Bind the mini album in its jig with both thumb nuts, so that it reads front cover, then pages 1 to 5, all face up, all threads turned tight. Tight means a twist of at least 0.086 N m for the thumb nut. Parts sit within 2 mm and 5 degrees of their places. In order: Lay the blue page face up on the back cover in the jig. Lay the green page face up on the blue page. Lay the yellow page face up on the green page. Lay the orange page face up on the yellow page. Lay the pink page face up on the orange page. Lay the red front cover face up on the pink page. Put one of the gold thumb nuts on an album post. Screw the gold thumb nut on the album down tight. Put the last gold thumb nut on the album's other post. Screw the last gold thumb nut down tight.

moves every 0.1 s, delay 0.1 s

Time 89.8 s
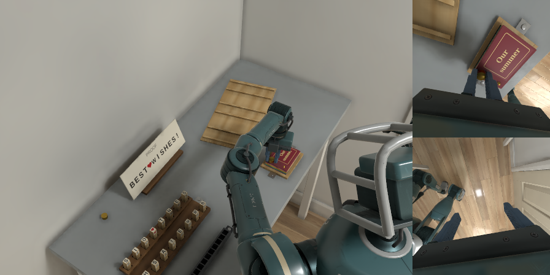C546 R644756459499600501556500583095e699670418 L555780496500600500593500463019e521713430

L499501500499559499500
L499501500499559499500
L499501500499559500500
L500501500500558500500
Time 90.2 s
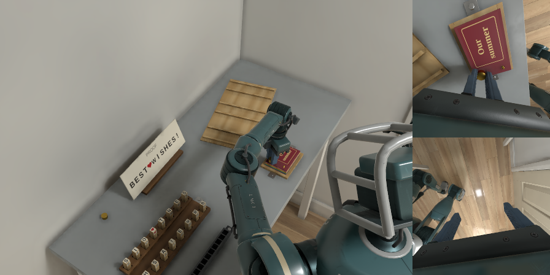C546 R644756459499600501556500583095e699670418 L555780496500600500531500405019e521714430

L500501500499558500500
L500501500499559500500
L500501500499559500500
L500501500499559499500
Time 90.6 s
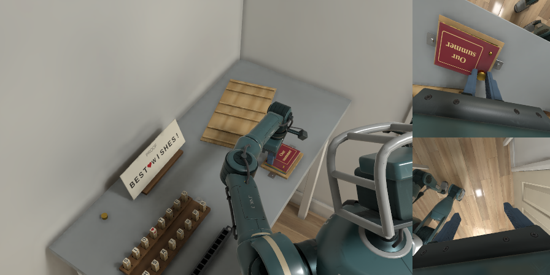C546 R644756459499600501556500583095e699670418 L555780496500600500448500414019e520715430

L500501500499559500500
L500501500499559500500
L500501500499559500500
L500501500499555500500
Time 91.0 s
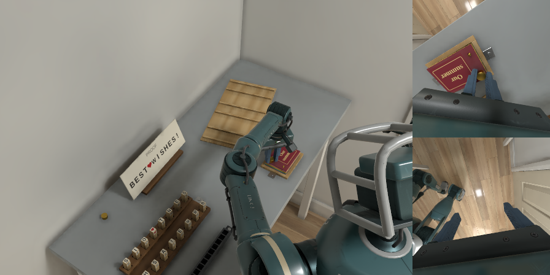C546 R644756459499600501556500583095e699670418 L554780496500600500401500485019e520716430

L501501500500534500500
L501501500500512500500
hold
L501501500500500500500
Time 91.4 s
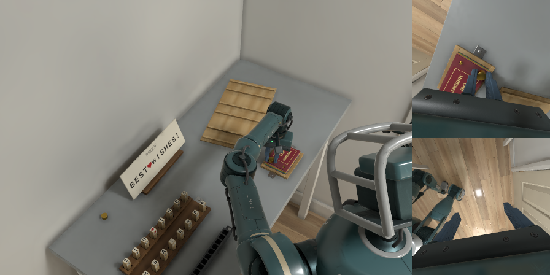C546 R644756459499600501556500583095e699670418 L554780496500600500403500526019e520716430

L501501500500500500510
L501501500500500500509
hold
hold
L500499500500496500500
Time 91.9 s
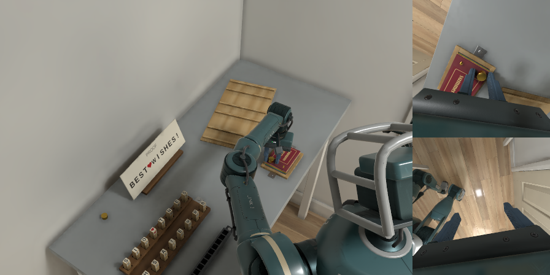C546 R644756459499600501556500583095e699670418 L555781495500600500403500526028e520716430

L500499500500476500500
L500499500501453500500
L499499500501443500500
L499499501500441500500
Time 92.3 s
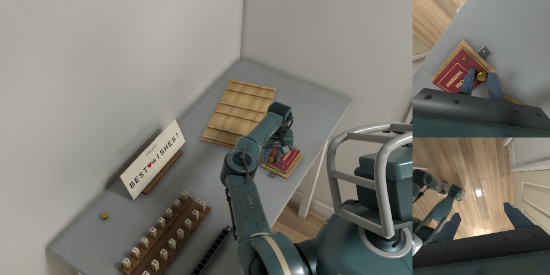C546 R644756459499600501556500583095e699670418 L555780495500600500400500491028e520716430

L500500501500441500500e503497501
L501501500500441500500
L500500499501441501500
L500499500501441501500
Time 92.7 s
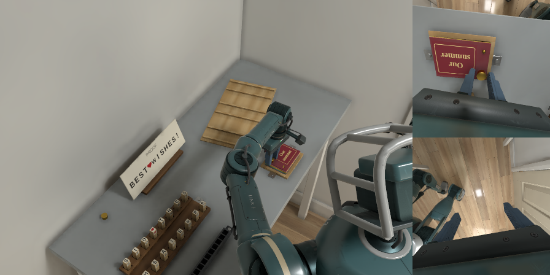C546 R644756459499600501556500583095e699671417 L555780496500600500443500418028e521715430

L500500500501441500500
L500500500501441500500
L499500500500441500500
L500500500500441500500
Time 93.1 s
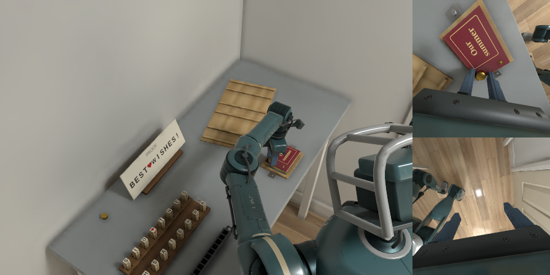C546 R644756459499600501556499583095e699671417 L555780496500600500526500403028e521714430

L500501500501441500500
L500500500501441500500
L500500500500441500500
L501500500500441500500
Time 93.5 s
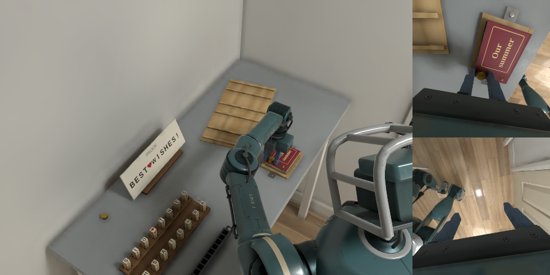C546 R644756459499600501556500583095e699671417 L554780496500600500591500458028e521714430

L501500500501441501500
L500500500501441501500e502495500
L499500500500442500500
L500500500500441500500
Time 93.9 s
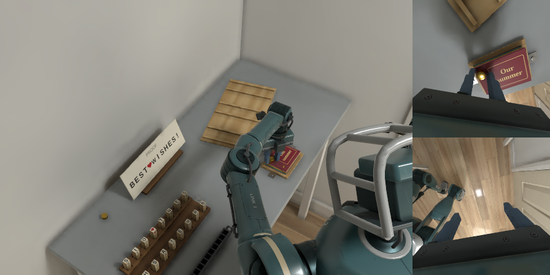C546 R644756459499600501556500583095e699671418 L555780496500600500591500542028e521713430

L500501500501441501500
L500500500501441501500
L500499500501441500500
L500500500500445500500
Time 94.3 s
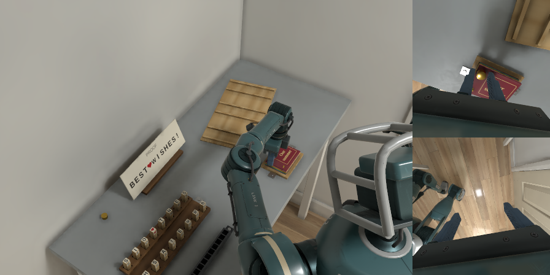C546 R644756459499600501556500583095e699670418 L555780496499600500526500597028e522711430

L500500500500465500500
hold
L500500500
L500500500500500500500
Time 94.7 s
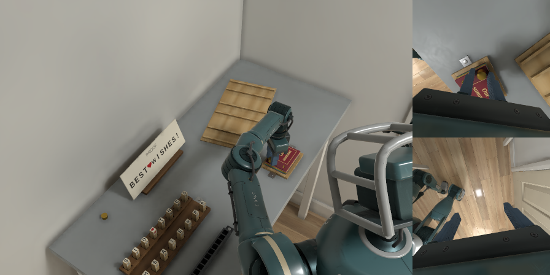C546 R644756459499600501556500583095e699670418 L555780496500600500474500596028e522711430

hold
L500500500
L500500500500500500472
hold
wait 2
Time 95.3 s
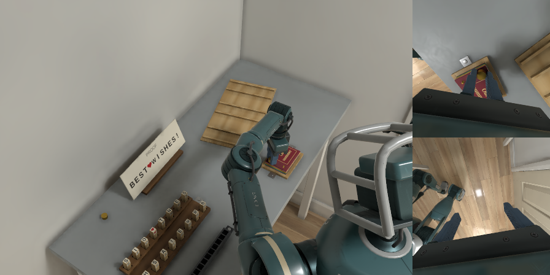C546 R644756459499600501556500583095e699670418 L555780496500600500473500596019e522711430

L500500500500504500500
L500501500500525500500
L500501500499547500500
L500501500499557500500
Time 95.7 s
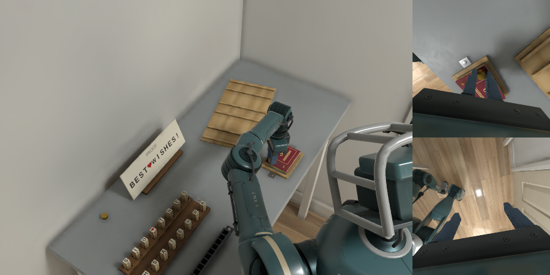C546 R644756459499600501556500583095e699670418 L555780496500600500488500599019e522711430

L500501500499558500500
L500501500499559499500
L500501500499559499500
L500501500499559500500
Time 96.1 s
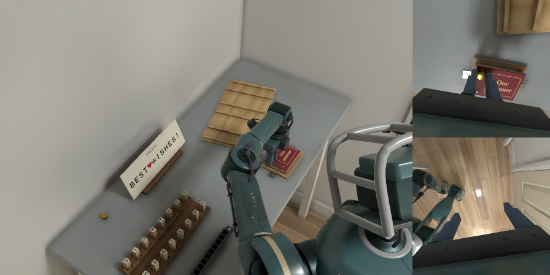C546 R644756459499600501556500583095e699670418 L555780496500600500567500574019e521712430

L500501500500559500500
L500501500500559500500
L500501500499559500500
L500501500499559500500
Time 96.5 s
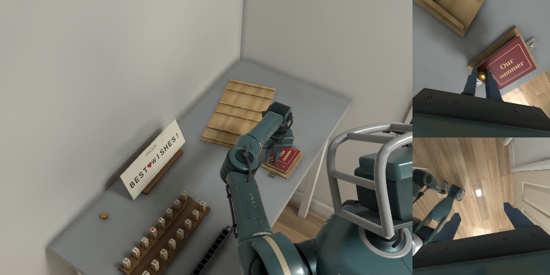C546 R644756459499600501556500583095e699670418 L554780496500600500600500496019e521713430

L500501500499559500500
L501501500499559499500
L501501500499559499500
L501501500499560499500
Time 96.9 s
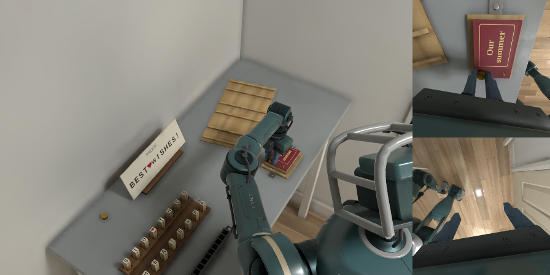C546 R644756459499600501556500583095e699670418 L554780496500600500562500421019e521714430

L500501500499560500500
L500501499499559500500
L500501499499559500500
L500501499499559500500
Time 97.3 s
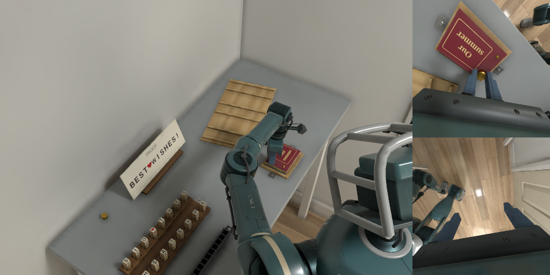C546 R644756459499600501556500583095e699670418 L554780496500600501479501402019e520715430

L500501499499559500500
L500501499498559500500
L500501500498559500500
L500501500499559500500
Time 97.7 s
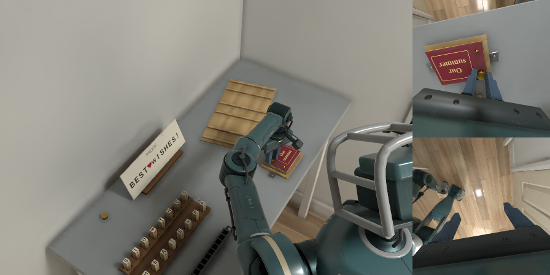C546 R644756459499600501556500583095e699670418 L555780496500600500411500454019e520716430

L499501500500555500500
L499501500500535500500
L499501500500513500500
hold
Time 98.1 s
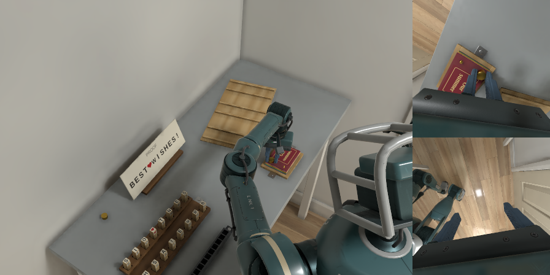C546 R644756459499600501556500583095e699670418 L555780496500600500403500525019e520716430

hold
L499501500500500500510
L499501500500500500509
hold
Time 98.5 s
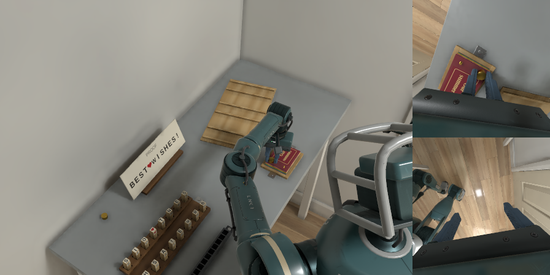C546 R644756459499600501556500583095e699670418 L555780495500600500404500527020e520716430

hold
L501499500500488500500
L501499500500467500500
L500499499500452500500e500496501
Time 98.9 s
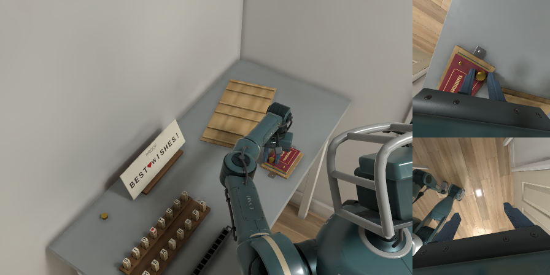C546 R644756459499600501556500583095e699670418 L554781495500600500402500521028e520716430

L500499499500447501500
L500499500501447501500
L501500500501447500500
L500500500501447500500
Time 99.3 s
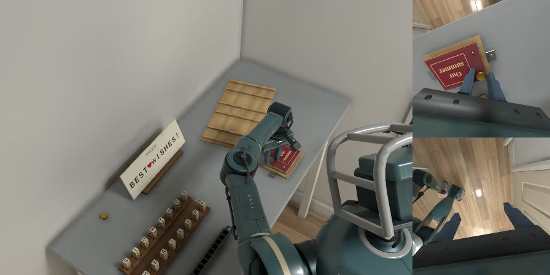C546 R644756459499600501556500583095e699670418 L555780495499600500414499449028e520715430

L500500500500447500500
L500500500500447500500
L500501500500447500500
L500500500501447500500
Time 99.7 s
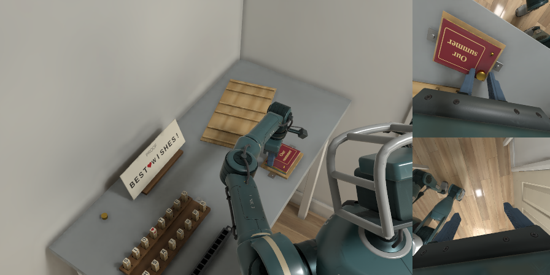C546 R644756459499600501556500583095e699670418 L555780495500600500475500403028e520715430

L500500500501447500500
L499500501500447501500
L500500501500447501500
L501500500501448500500e500495501
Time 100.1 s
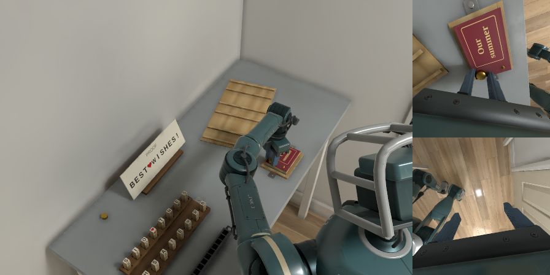C546 R644756459499600501556500583095e699670418 L554780495500600500551500414028e520715430

L500500500501447500500
L499500500500458500500
L500500500500480500500
L500500500500495500500
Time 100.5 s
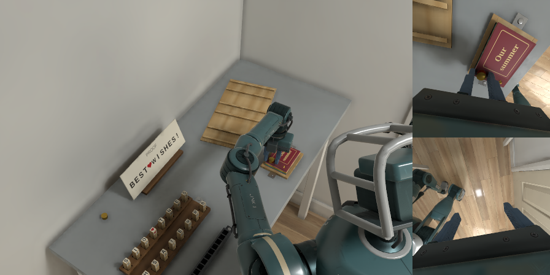C546 R644756459499600501556500583095e699671417 L555780495500600500595500469028e521713430

hold
hold
L500500500500500500472
hold
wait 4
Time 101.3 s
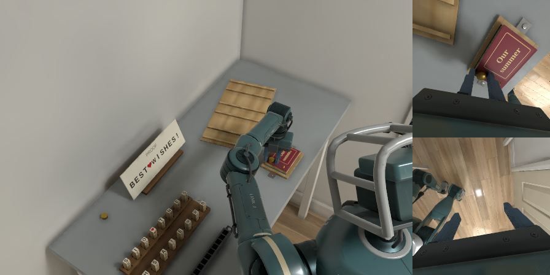C546 R644756459499600501556500583095e699671417 L555780495500600500596500473027e521713430

hold
hold
L500500500500512500500
L500501500500533500500
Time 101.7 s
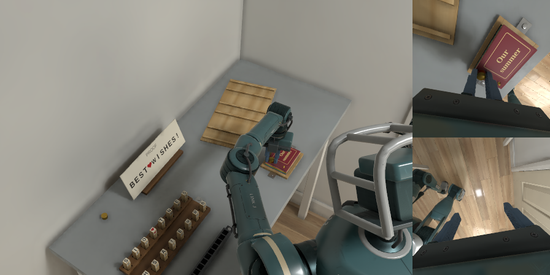C546 R644756459499600501556500583095e699671417 L555780495500600500596500473019e521713430

L500501500500547500500
L500501500500552500500
L500501500499553500500
L500501500499553500500
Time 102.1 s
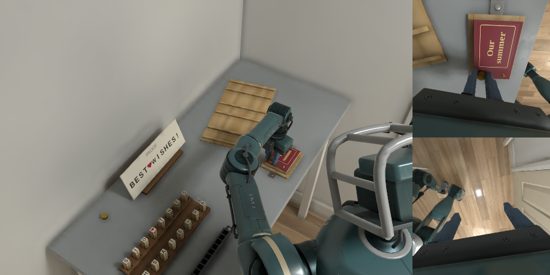C546 R644756459499600501556500583095e699671417 L555780495500600500564500423019e520714430

L500501500499553500500
L500501499499553499500
L500501499499552499500
L500501499499553500500
